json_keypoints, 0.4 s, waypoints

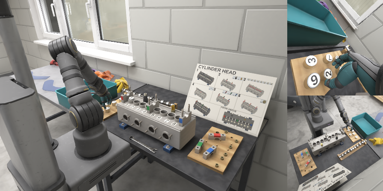R 372 305 843, 0 0 -100, 90 43 0, 44, tips 13 11 104, 20 67 105, 6 67 105. Base. Camera -276 -609 1433, 66 61 -44, 66 -75 -5
{"arm": {"points": [372.1, 305.2, 962.8, 343.6, 291.3, 842.8, 401.1, 318.4, 842.9], "thumb": [12.6, 10.9, 104.5], "index": [20.2, 66.8, 105.3], "middle": [5.7, 67.3, 104.8]}, "base": [0.0, 0.0, 0.000]}

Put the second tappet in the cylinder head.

{"arm": {"points": [372.4, 305.1, 941.0, 349.8, 293.9, 821.0, 395.8, 315.6, 821.1], "thumb": [12.7, 17.4, 104.5], "index": [20.2, 59.1, 105.4], "middle": [5.7, 60.6, 104.8]}}
